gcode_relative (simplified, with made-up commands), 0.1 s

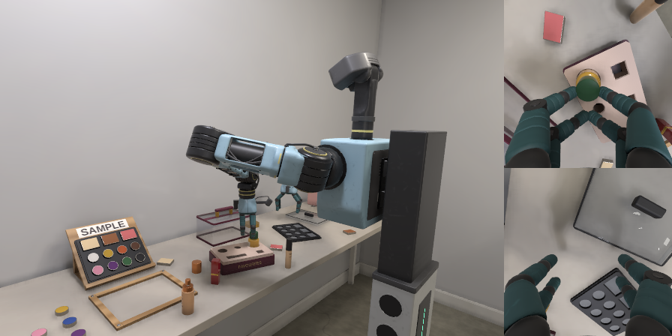R 559 -336 66, 0 0 -100, -91 -42 0, 83, tips 19 -50 131, 19 50 131, -19 50 131, -19 -50 131. L 405 108 92, -2 -5 -100, -73 68 -2, 25, tips 19 20 130, 19 -21 131, -19 -5 126, -19 6 126. Base. Camera -358 896 497, 68 -71 -15, -72 -69 3

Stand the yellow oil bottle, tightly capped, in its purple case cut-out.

T1 G91 G1 X-3.6 Y-0.8 Z-2.9 A0.0 B0.0 C0.0 S83.5
T2 G91 G1 X0.0 Y0.1 Z0.4 A0.0 B0.0 C0.0 S23.5
T2 M100 (thumb) 0.0 5.2 1.5
T2 M100 (index) 0.0 -8.1 2.5
T2 M100 (middle) 0.0 -3.6 1.5
T2 M100 (ring) 0.0 3.6 1.5
